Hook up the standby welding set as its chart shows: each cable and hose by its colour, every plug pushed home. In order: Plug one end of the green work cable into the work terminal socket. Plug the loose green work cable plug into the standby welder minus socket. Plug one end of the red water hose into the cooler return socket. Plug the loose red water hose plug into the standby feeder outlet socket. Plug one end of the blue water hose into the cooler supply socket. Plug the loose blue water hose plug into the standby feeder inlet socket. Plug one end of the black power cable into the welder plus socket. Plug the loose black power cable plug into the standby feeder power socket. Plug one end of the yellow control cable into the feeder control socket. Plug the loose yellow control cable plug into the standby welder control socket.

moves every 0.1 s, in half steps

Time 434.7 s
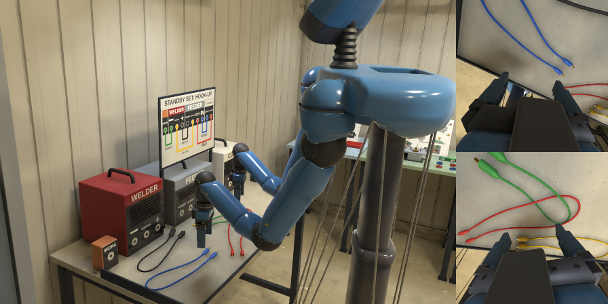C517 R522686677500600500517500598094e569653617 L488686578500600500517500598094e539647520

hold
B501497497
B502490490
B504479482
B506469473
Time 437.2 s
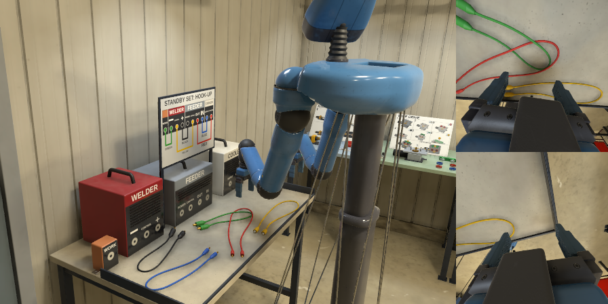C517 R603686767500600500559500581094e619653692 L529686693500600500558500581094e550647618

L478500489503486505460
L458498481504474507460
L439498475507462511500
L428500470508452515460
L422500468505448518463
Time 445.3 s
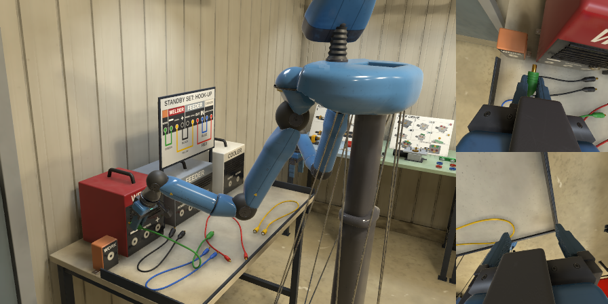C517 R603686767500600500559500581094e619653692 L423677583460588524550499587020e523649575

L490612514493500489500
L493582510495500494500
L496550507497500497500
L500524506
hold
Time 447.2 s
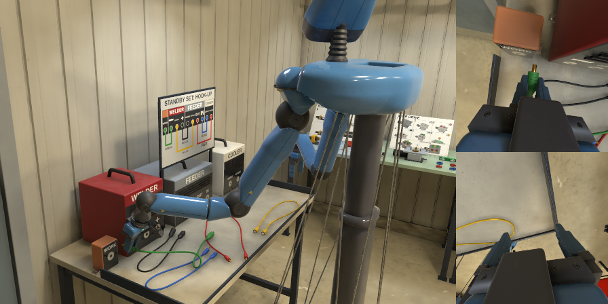C517 R603686766500600500559500581094e619653692 L416697577465591521550499587020e516646573

L464532460
L473536477
L482532497
L486520504
L488506507
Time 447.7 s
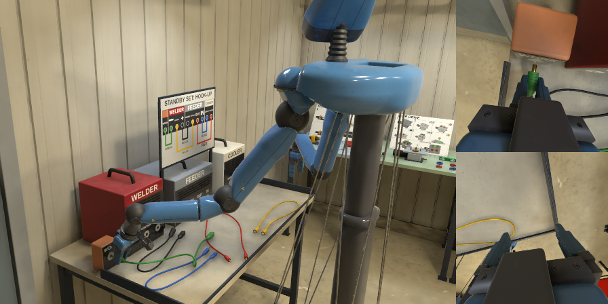C517 R602686766500600500559500581094e619653692 L409706572465591521550499587020e508640571

L487498509499500502500
L484500510
L484500510
L485500508
hold
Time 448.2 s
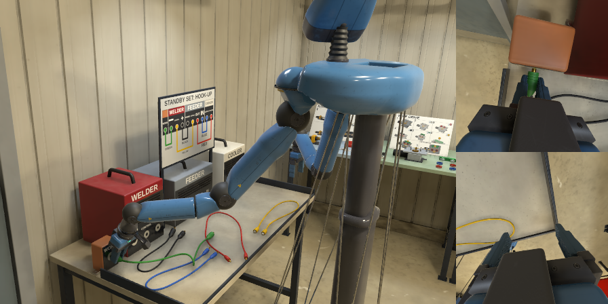C517 R603686766500600500559500581094e619653692 L406706574465591521550500587020e504637571

L493500504
hold
hold
L486500506
L480500511
L473500515
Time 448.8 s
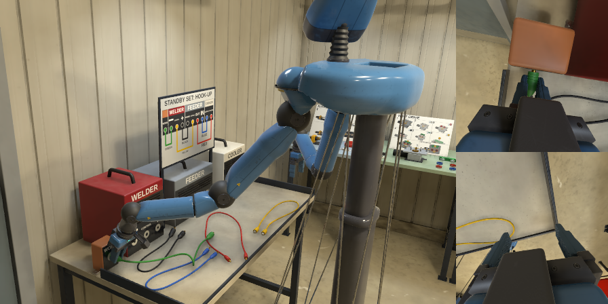C517 R603686766500600500559500581094e619653692 L405706574465592520550500587020e503636571

L468500517
L473500515
hold
L481500509
L488500505
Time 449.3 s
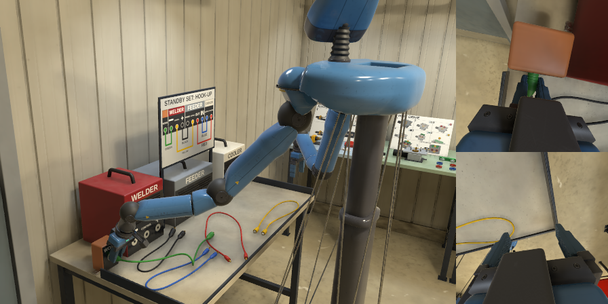C517 R603686766500600501559500581094e619653692 L404706575466592520550500587020e501635572

L496498501
L502498499
L504498499
hold
hold
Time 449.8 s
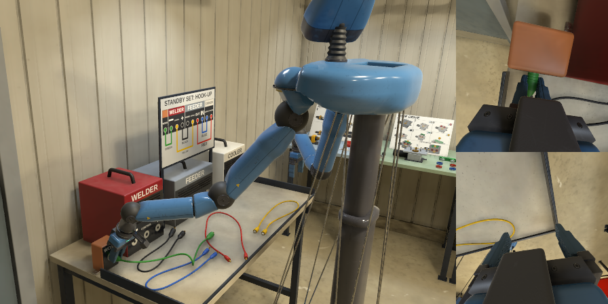C517 R602686767500600500559500581094e619653692 L404706575464591520550500587020e504637572

E502500
E517502
L504498499500500500500 E545506
L504498499 E579511
E609516
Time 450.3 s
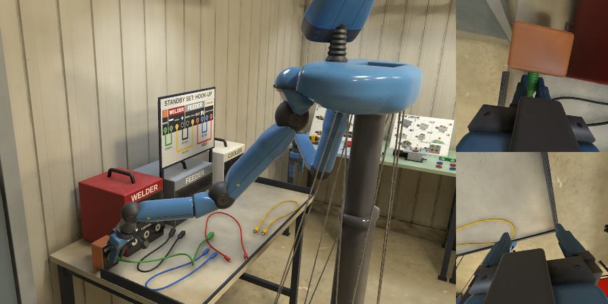C517 R602686767500600500559500581094e619653692 L404706575464591520550500587020e504637572

E628518
E632519
E622518
E599514
E564509
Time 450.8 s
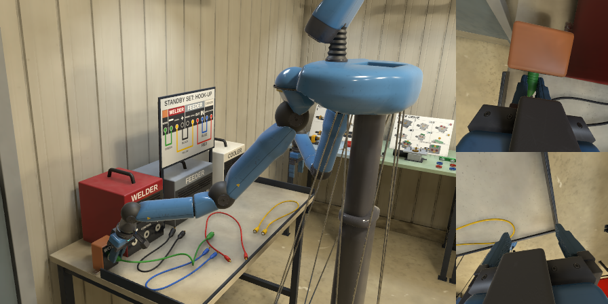C517 R602686766500600500559500581094e619653692 L404706575464591520550500587020e504637572

hold
hold
hold
hold
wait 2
L502498499
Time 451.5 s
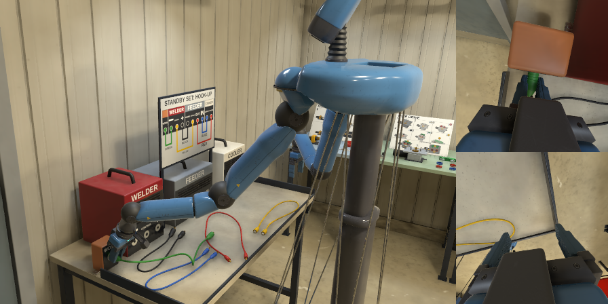C517 R602686766500600500559500581094e619653692 L404706575464591520550500587020e504637572

hold
hold
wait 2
L502498499500500500514
hold
hold
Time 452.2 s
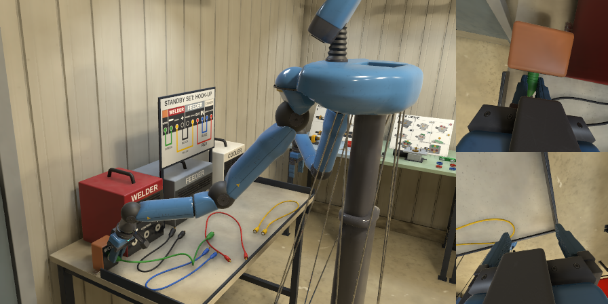C517 R602686766500600500559500581094e619653692 L404706575464591520550500587023e504637572

hold
hold
hold
L501492497
L507480496
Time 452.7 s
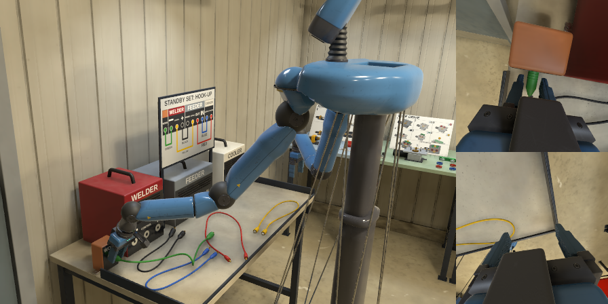C517 R602686766500600500559500581094e619653692 L405705575464591520550500587034e504637571

L513464495
L520448497500504500500
L531450510500512500500
L549472532502522499500
L565490554501532497500
